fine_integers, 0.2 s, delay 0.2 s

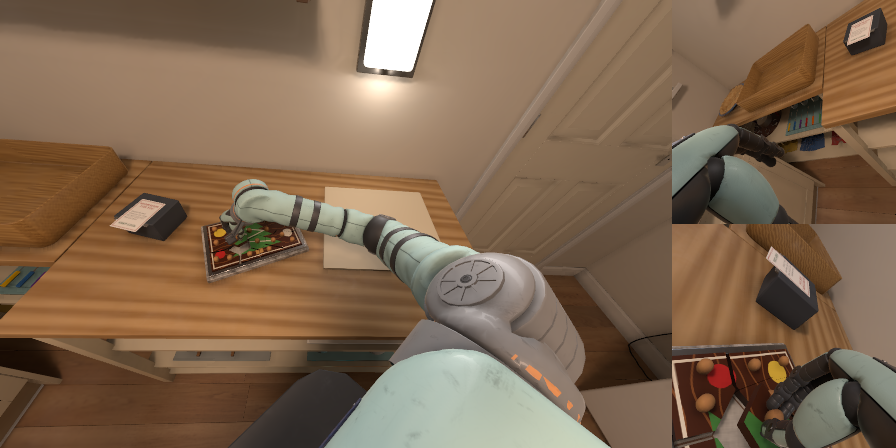R 574 -151 72, 0 -1 -100, 97 25 0, 7, tips 12 30 104, 19 49 104, 5 50 105. L 375 418 302, 0 0 -100, -100 0 0, 81, tips 13 10 103, 18 -89 104, 3 -90 105. Base. Head -42 42. Camera 125 -55 577, 46 -50 -73, -67 -74 9
57389,-15068,7161,19265,24760,-52,705,1219,2986,10408,1939,4876,10398,520,5025,10549,37501,41792,30184,22191,-22210,-7,8060,1269,1036,10330,1783,-8905,10425,347,-8954,10525,0,0,0,-7373,7266

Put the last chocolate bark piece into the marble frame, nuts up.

57369,-14943,6960,19262,24772,-13,0,1019,3486,10308,1939,4776,10398,520,4525,10349,37494,41754,30204,22203,-22221,-12,8060,1269,1036,10330,1783,-8905,10425,347,-8954,10525,8,16,6,-7361,7267
